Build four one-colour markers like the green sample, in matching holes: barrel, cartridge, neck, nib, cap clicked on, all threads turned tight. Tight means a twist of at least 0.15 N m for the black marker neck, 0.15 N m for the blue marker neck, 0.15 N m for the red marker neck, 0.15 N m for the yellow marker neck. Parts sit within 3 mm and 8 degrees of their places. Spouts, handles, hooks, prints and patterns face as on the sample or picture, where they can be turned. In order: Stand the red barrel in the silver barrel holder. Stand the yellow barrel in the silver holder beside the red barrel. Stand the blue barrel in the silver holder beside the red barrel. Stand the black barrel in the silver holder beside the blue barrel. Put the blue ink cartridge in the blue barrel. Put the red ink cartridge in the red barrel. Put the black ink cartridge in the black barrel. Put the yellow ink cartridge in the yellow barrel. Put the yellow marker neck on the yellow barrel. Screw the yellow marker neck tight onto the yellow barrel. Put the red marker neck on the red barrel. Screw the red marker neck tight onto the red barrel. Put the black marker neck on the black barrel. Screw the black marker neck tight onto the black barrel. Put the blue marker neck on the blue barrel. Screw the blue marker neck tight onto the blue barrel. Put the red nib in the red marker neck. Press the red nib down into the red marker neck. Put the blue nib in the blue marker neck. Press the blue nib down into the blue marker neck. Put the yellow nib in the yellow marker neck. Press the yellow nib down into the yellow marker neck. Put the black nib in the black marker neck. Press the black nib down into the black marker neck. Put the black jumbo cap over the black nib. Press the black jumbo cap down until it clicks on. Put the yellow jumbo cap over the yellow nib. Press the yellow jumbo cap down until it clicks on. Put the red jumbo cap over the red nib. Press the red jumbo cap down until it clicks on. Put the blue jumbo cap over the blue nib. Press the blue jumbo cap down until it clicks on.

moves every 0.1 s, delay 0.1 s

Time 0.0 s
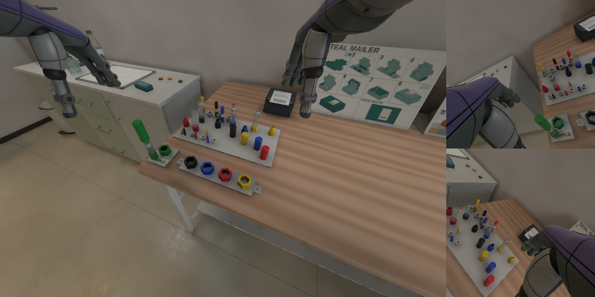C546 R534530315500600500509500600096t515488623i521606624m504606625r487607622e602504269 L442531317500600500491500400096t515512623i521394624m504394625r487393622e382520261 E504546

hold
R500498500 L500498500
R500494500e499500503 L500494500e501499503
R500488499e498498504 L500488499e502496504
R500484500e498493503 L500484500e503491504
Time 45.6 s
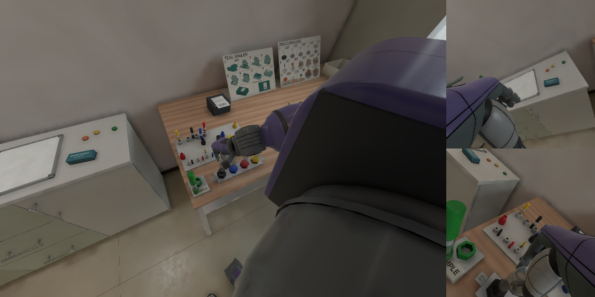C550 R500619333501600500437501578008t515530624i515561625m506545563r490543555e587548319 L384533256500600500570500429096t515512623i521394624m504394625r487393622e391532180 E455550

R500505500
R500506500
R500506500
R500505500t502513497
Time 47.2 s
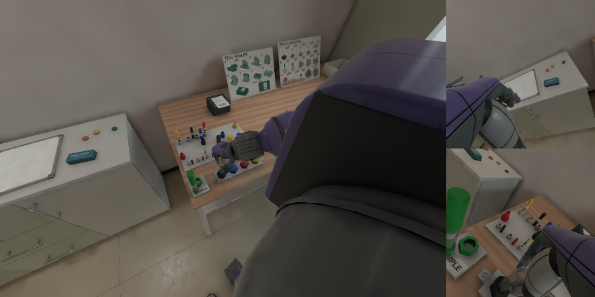C550 R500624333501600500436500577010t515529625i515562626m506545563r490543555e587552318 L384533256500600500570500429096t515512623i521394624m504394625r487393622e391532180 E455550

R500498500t500498500i500503500
R500491500500499500500t500496500i499506500m500500502r500499503
R499483501t500498500m500499507r500497506
R497477505i500503500m500499505r500497507
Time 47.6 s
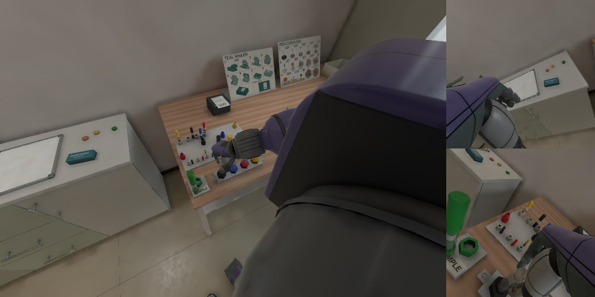C550 R500622333501600500435501576015t515525625i515567626m506545564r490542557e587550319 L384533256500600500570500429096t515512623i521394624m504394625r487393622e391532180 E455550

R494474512m500499507r500498506
R488482525m500500505r500500505
R482492537m500500505
R479500544
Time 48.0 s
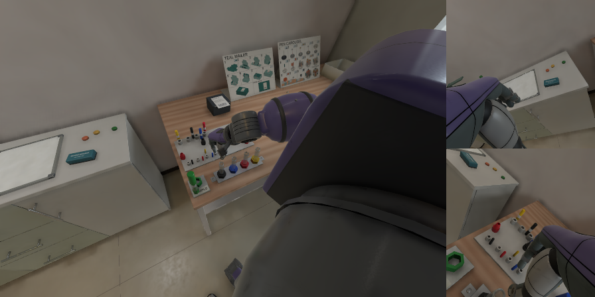C550 R497613339501600500435500576016t515525625i515569626m507544571r490540564e586546321 L384533256500600500570500429096t515512623i521394624m504394625r487393622e391532180 E455550

R478504546m500500502e477528506
R477506546500501501500
R477507546
R479508545
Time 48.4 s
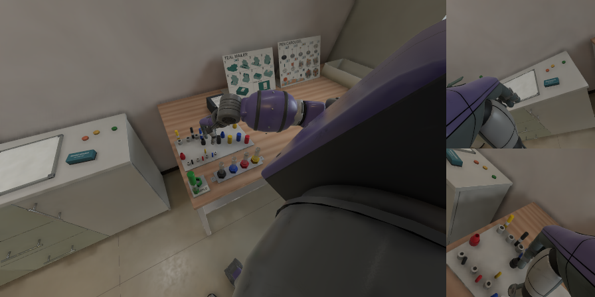C550 R486615362500600499436501577016t515525625i515569626m507544574r490540566e576559323 L384533255500600500570500429096t515512623i521394624m504394625r487393622e391532180 E455550

R478508546
R479509543
R481510539
R486510530
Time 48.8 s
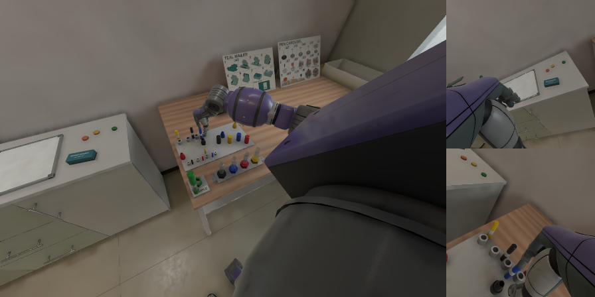C550 R477618381500600499436501577016t515525625i515569626m507544574r490540566e561567327 L384533256500600500570500429096t515512623i521394624m504394625r487393622e391532180 E455550

R492509519
R497505509
hold
hold
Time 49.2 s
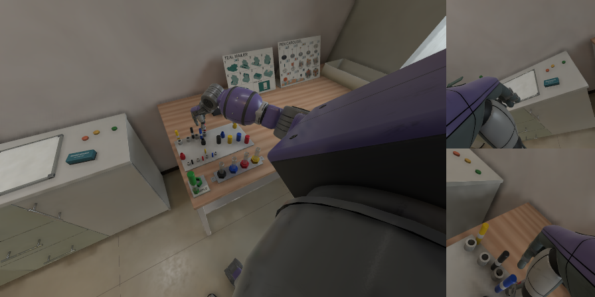C550 R474621388500600499436501577016t515525625i515569626m507544574r490540566e551569328 L384533256500600500570500429096t515512623i521394624m504394625r487393622e391532180 E455550

hold
R500506500t500502500i500498500
R500511500501501500500
R500512500
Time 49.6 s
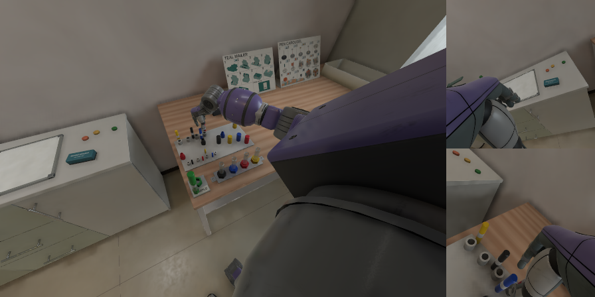C550 R474622388500600500436500577016t515526625i515568626m507544574r490540566e551569328 L384533256500600500570500429096t515512623i521394624m504394625r487393622e391532180 E455550

R500510500
hold
R500502500
hold
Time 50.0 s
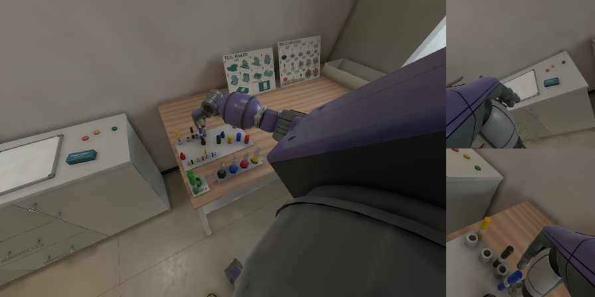C550 R474626388500600500437500577013t515527625i515567626m507544574r490540566e551571327 L384533256500600500570500429096t515512623i521394624m504394625r487393622e391532180 E455550

hold
Rt500503500i500496500
Rt500505500i500493500
Rt500505500i500493500
Rt500505500i501493500
Rt500505500i501493500
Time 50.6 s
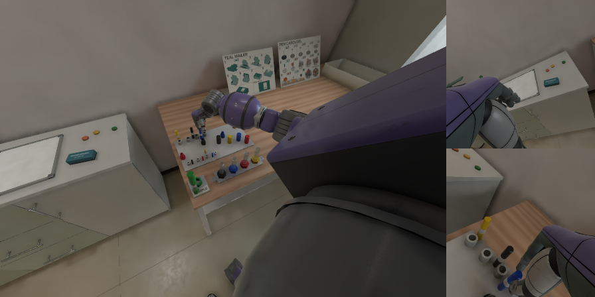C550 R473626388500600500437500577006t515531625i515561626m507544574r490540566e551571327 L384533256500600500570500429096t515512623i521394624m504394625r487393622e391532180 E455550

Rt500503500
Rt500504499i500494498
Rt501509497i502491496m500500497r500500498
R500499500t501513495i502488495r500500497
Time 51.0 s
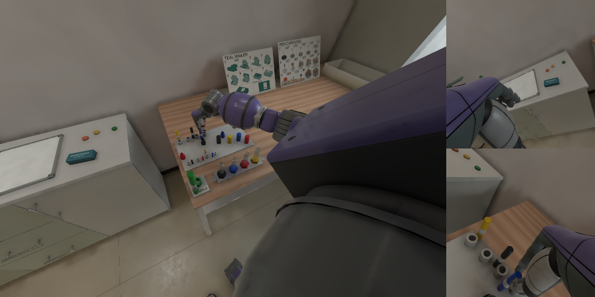C550 R473626388500600501437500577003t515532625i516558627m507544574r490540566e551571327 L384533256500600500570500429096t515512623i521394624m504394625r487393622e391532180 E455550

R500491500m500500497
R500480499t501513496i502487496m500500497r500500497
R503470496m500500497r500500497
R508466491m500500497
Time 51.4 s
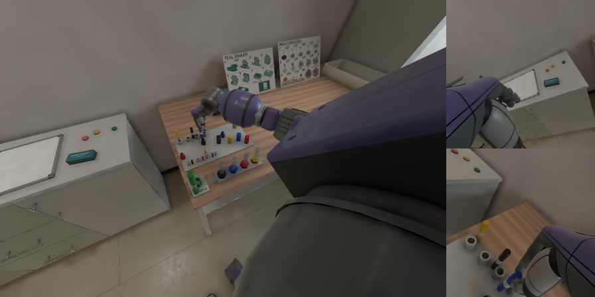C550 R473622388500600501437500577002t515534624i516557626m507544571r490540563e552570328 L384533255500600500570500429096t515512623i521394624m504394625r487393622e391532180 E455550

R516472480m500500497r500500497e529483501
R525481469500499500500
R532488462t502513496m500500497r500501497
R533490460
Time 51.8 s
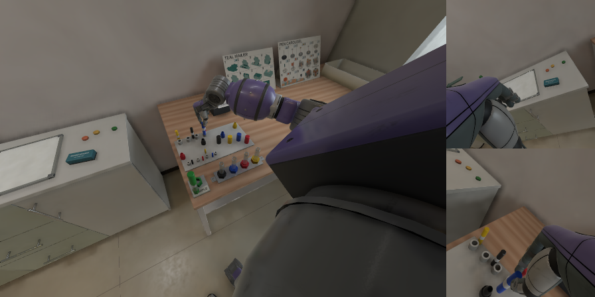C550 R479610382500600501436499577002t515534624i517557626m507544567r490540559e564563328 L384533256500600500570500429096t515512623i521394624m504394625r487393622e391532180 E455550

R534490459m500500497
R534490458500500500500t503513496m500501498r500501499
R534489457
R533489458
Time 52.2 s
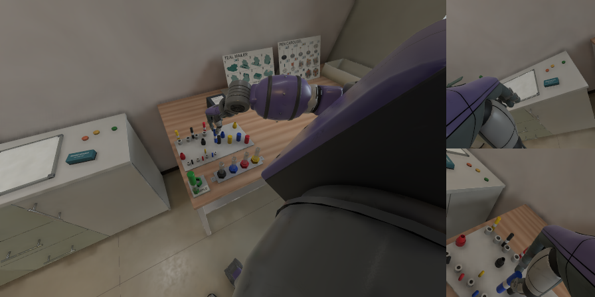C550 R495605362500600502436498577002t515534624i517557626m507544564r490541557e583546323 L384533256500600500570500429096t515512623i521394624m504394625r487393622e391532180 E455550

R532490460m500500499r500501499e509420490
R530493462499499501500
R524497471
R515502482
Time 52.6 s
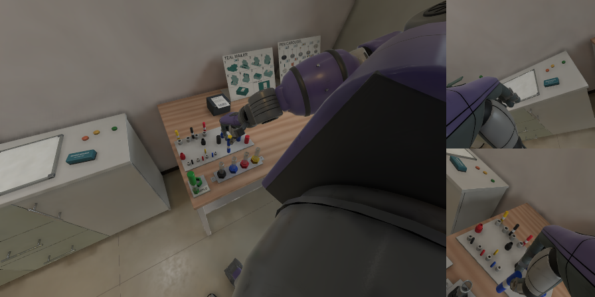C550 R509601344499600503436497576002t515534624i517557626m507545563r490543556e589514318 L384533256500600500570500429096t515512623i521394624m504394625r487393622e391532180 E455550

R507503492
hold
hold
hold
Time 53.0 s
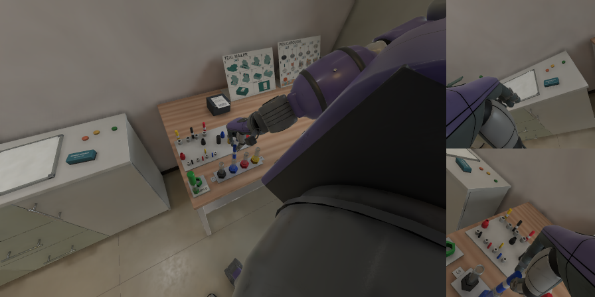C550 R512601339499600502435498576002t515534624i517557626m507545562r490543556e590509316 L383533256500600500570500429096t515512623i521394624m504394625r487393622e391532180 E455550

R501500500
R502502501
R502504502502500501500
R501506501
R500506500
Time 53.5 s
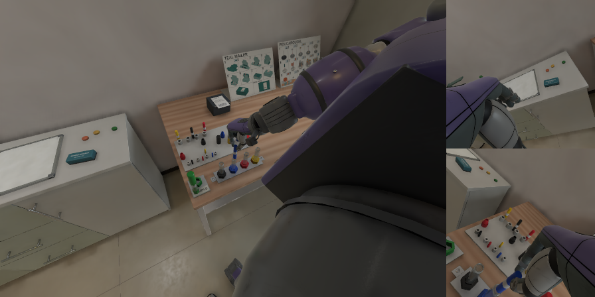C550 R513602339499600502435497576002t515534624i517557626m507545562r490543556e590510316 L383533256500600500570500429096t515512623i521394624m504394625r487393622e391532180 E455550

R500505501
R500505501
R500504500
hold
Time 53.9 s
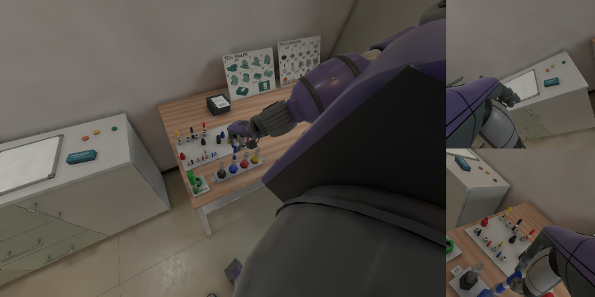C550 R513605340498600504435496576002t515534624i517557626m507545562r490543556e590512317 L383533256500600500570500429096t515512623i521394624m504394625r487393622e391532180 E455550

Rt503513496
hold
hold
R500506500
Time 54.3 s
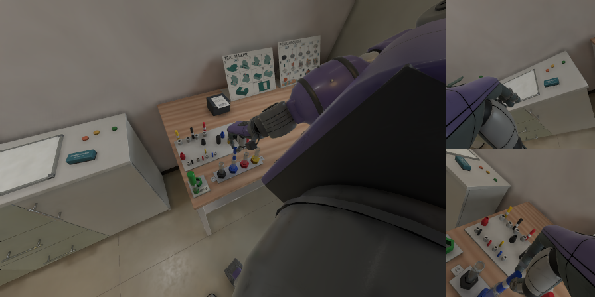C550 R513605340498600504435496576002t516534624i517557626m507545562r490543556e590513317 L383533256500600500570500429096t515512623i521394624m504394625r487393622e391532180 E455550

R500514500500500501500
R500521500
R500524500
R500521500
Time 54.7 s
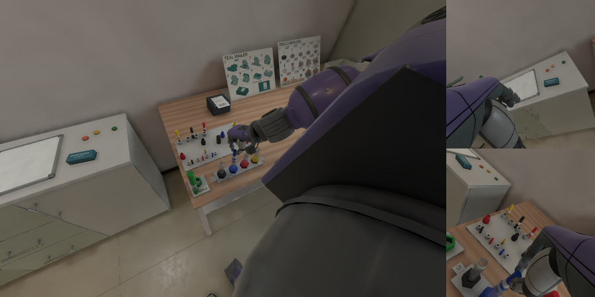C550 R513610340497600504435495576002t516534624i517557626m507545562r490543556e590518318 L383533256500600500570500429096t515512623i521394624m504394625r487393622e391532180 E455550

R500515500
R500508500
hold
hold
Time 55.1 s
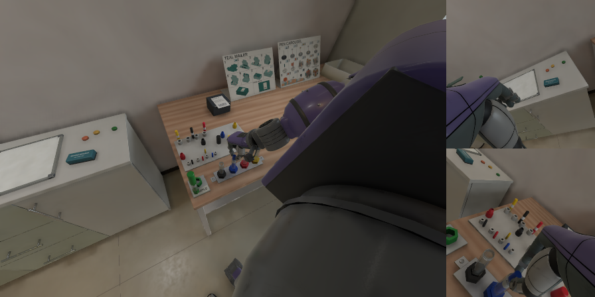C550 R513617339497600504436495576002t516534624i517557626m507545562r490543556e590524319 L383533256500600500570500429096t515512623i521394624m504394625r487393622e391532180 E455550

Rt502511497i501489496
R500499500500499500500t501504499i500495499
Rt500499500i500501500
R500499501500499500500t500499500
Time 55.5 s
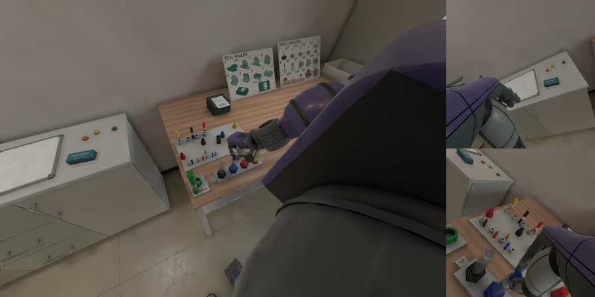C550 R513617339497600504435495576003t516533624i516557626m507545562r490543556e590524319 L383533256500600500570500429096t515512623i521394624m504394625r487393622e391532180 E455550

R497494504t500498500i501502500
R494489510t500498500i500502500
R487490521t500496500i500505500m500500501r500500501
R480493533499500499500t500493500i499508499m500500502r500498505
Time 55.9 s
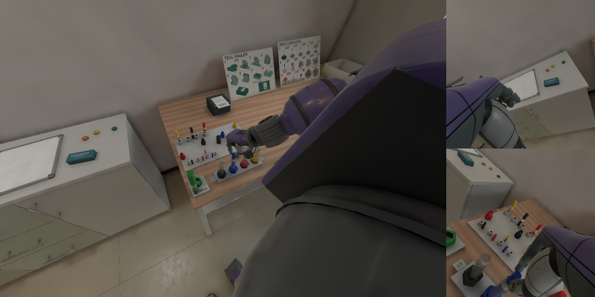C550 R512615342497600504434495575007t516530625i517560626m507545562r490543556e590523319 L383533256500600500570500429096t515512623i521394624m504394625r487393622e391532180 E455550

R475497542t499501498i499507499m500499507r500497506
R471501549t497516497i499504499m500499504r500498507
R469502553t497535499i499501500m500499508r500499505
R471507546499501499500t499512499m500498504r500500504
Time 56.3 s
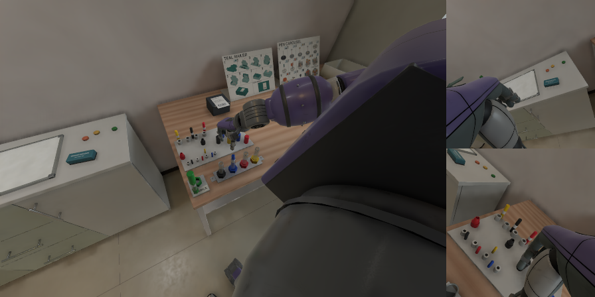C550 R502613358498600503434497575025t515515625i516567625m507544568r490540562e587537322 L383533256500600500570501429096t515512623i521394624m504394625r487393622e391532181 E455550

R473505543t500504501m500499504
R473505542m499500502
R473506543500500500500
R473506543
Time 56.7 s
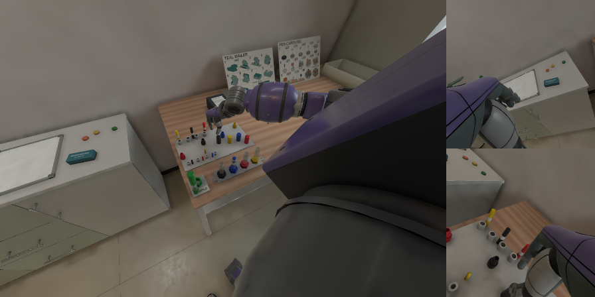C550 R491616377499600501435498576013t515527624i515567626m507542572r490540565e574556326 L383533256500600500570500429096t515512623i521394624m504394625r487393622e391532180 E455550

R474507541500500499500m500501501e455514511
R477507536500501499500
R483507527m500501501
R489508518
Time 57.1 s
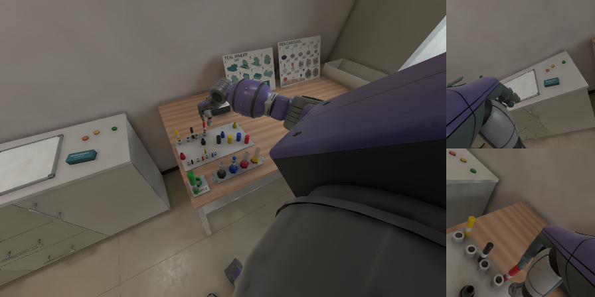C550 R480619395500600499435500576013t515527625i515567626m506543573r490540566e555563331 L384533256500600500570500429096t515512623i521394624m504394625r487393622e391532180 E455550

R495506509
hold
hold
R500500500
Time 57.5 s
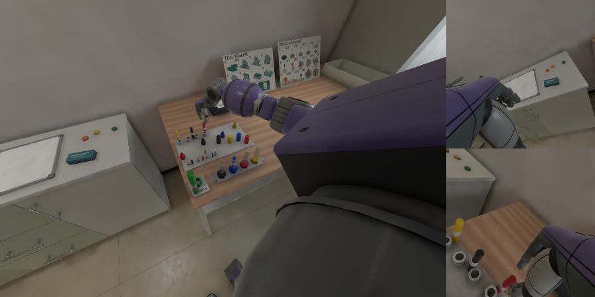C550 R477621400500600500435500576014t515527625i515567626m506543574r490540566e548564332 L384533256500600500570500429096t515512623i521394624m504394625r487393622e391532180 E455550

R500501500
R500506500
R500512500500500499500
R500513500
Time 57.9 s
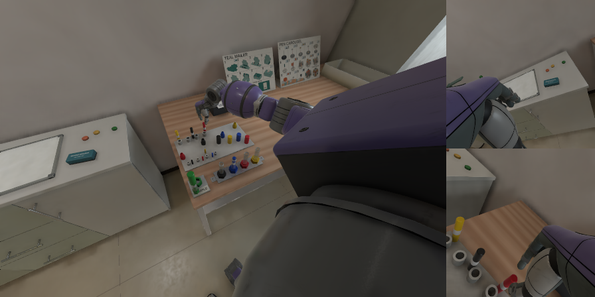C550 R477623400500600500435500576014t515527625i515567626m506543574r490540566e548565332 L383533256500600500570500429096t515512623i521394624m504394625r487393622e391532180 E455550

R500510501
R500505500
hold
R500500500
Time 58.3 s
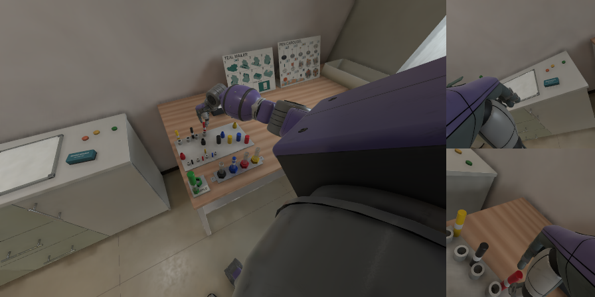C550 R477626400501600500435500576014t515527625i515567626m506543574r490540566e546566331 L383533256500600500570500429096t515512623i521394624m504394625r487393622e391532180 E455550

hold
Rt500503500i500496500
Rt500505500i500494500
Rt500505500i500494500
Rt500505500i500494500
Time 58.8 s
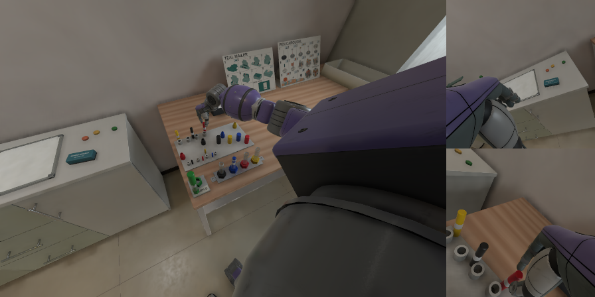C550 R477626400501600500435500576008t515530625i515563626m506544574r490540566e546566331 L383533256500600500570500429096t515512623i521394624m504394625r487393622e391532180 E455550

Rt500505500i501494500
Rt500505500i501493500
Rt500502499i500496499
Rt501506498i501493497m500500499r500500499
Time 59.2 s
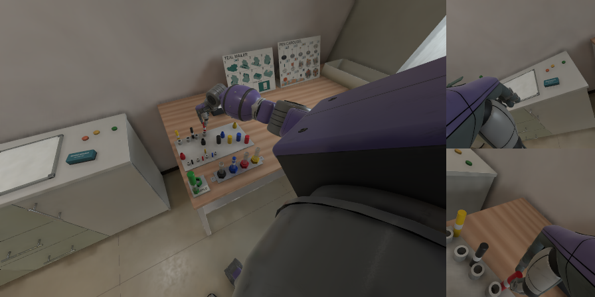C550 R477626400500600500435500576003t515533625i516559627m506544574r490540566e546566331 L383533256500600500570500429096t515512623i521394624m504394625r487393622e391532180 E455550

Rt501511496i502489495m500500497r500500497
Rt502513496i502489496
R500498500i502489496m500500497r500500497
R500491500m500500497r500500497
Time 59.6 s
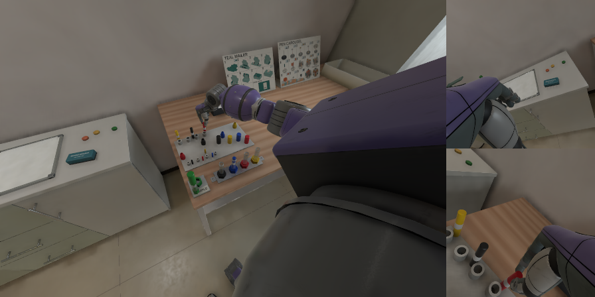C550 R477626400501600500435500576002t515534624i516558625m506544572r490540563e546566331 L383533256500600500570500429096t515512623i521394624m504394625r487393622e391532180 E455550

R500481500m500500497
R503472497m500500497r500500497
R508466492
R517472481m500500497r500501497
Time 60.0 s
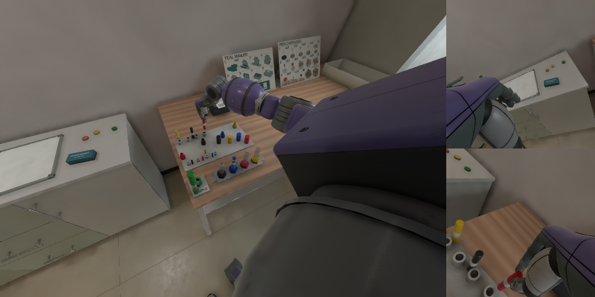C550 R478617399500600501435500576002t515534624i516558625m506544568r490540559e549564332 L384533256500600500570500429096t515512623i521394624m504394625r487393622e391532180 E455550

R526483471
R533489465500499501500
R536490462m500500497r500501499e553469488
R536491460
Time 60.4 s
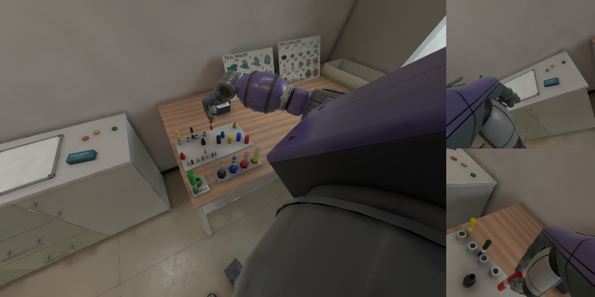C550 R490609386500600502435499576002t515534624i516558625m506544566r490541557e567557329 L383533256500600500570500429096t515512623i521394624m504394625r487393622e391532180 E455550

R535491461
R535491461m500501499r500501499
R536491461
R536492460
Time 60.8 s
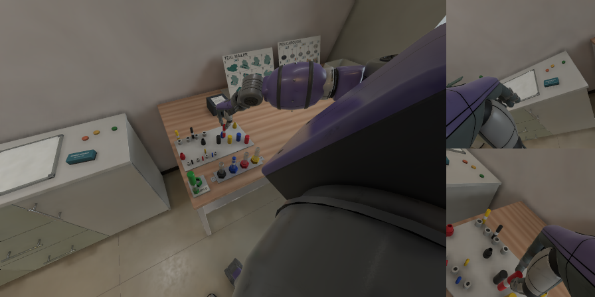C550 R505604369500600502435498576002t515534624i516558625m506545563r490542556e586536323 L383533256500600500570500429096t515512623i521394624m504394625r487393622e391532180 E455550

R535492461
R535491462499500501500
R532493465
R525498473
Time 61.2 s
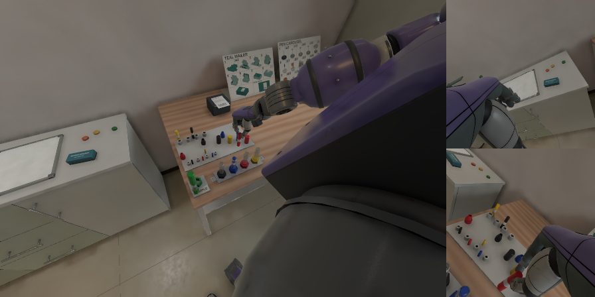C550 R520600352499600502435498576002t515534624i516558625m506545563r490543556e593510314 L383533256500600500570500429096t515512623i521394624m504394625r487393622e391532180 E455550

R515503483
R508504492
hold
hold
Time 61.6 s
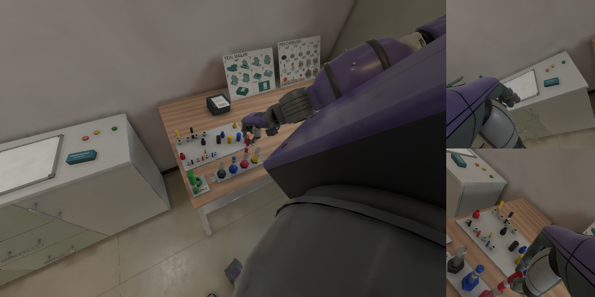C550 R526601345498600501435498576002t515534624i516558625m506545563r490543556e596504307 L383533256500600500570500429096t515512623i521394624m504394625r487393622e391532180 E455550

hold
R500501500500500499500
R500503501499500497500
R500505501
R500505501
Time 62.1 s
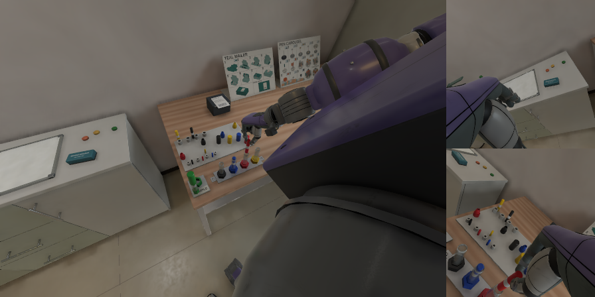C550 R526602345501600500435500576002t515534624i516558625m506545563r490543556e595504308 L383533256500600500570500429096t515512623i521394624m504394625r487393622e391532180 E455550

R500504501
R500504500
R500504499
R500504500
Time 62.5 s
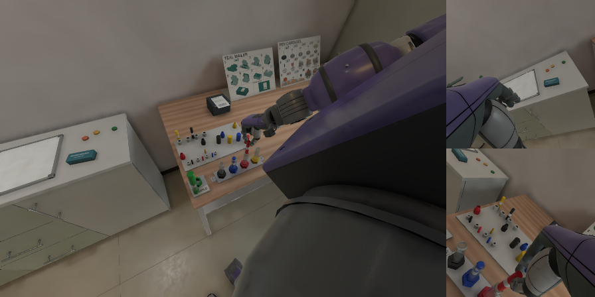C550 R526604346501600500435501576002t515534624i516558625m506545563r490543556e595506309 L383533256500600500570500429096t515512623i521394624m504394625r487393622e391532180 E455550

R500503501
hold
hold
hold
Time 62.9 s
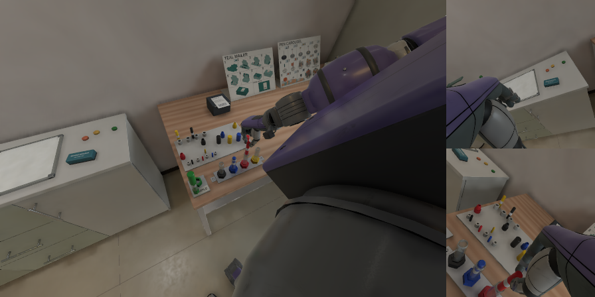C550 R526605346501600500435501576002t515534624i516558625m506545563r490543556e595507310 L383533256500600500570500429096t515512623i521394624m504394625r487393622e391532180 E455550

R500508499
R500517500500501500500t503512496
R500522500
R500524500
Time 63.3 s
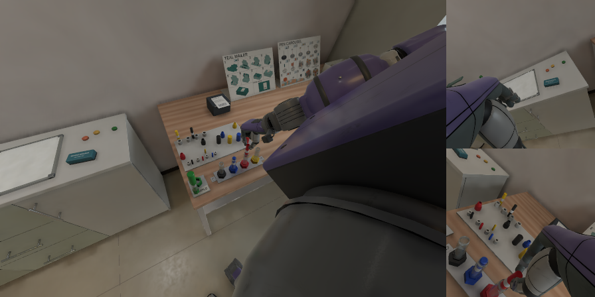C550 R526610346501600500435501576002t516534624i516558625m506545563r490543556e595511311 L383533256500600500570500429096t515512623i521394624m504394625r487393622e391532180 E455550

R500520500
R500514500
R500507500
hold
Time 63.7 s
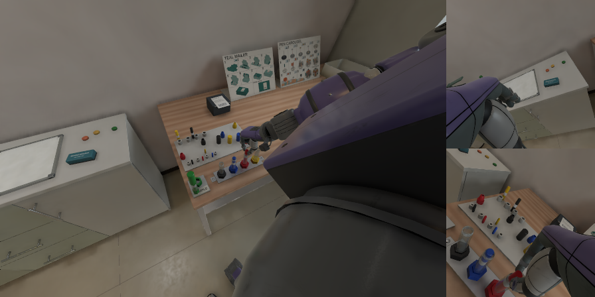C550 R526618346501600500436501576002t516534624i516558625m506545563r490543556e595518314 L383533256500600500570500429096t515512623i521394624m504394625r487393622e391532180 E455550

hold
R500500500501499500500t501509498i501492498
Rt500503499i500497499
R500499500500499500500t500499500i500501500
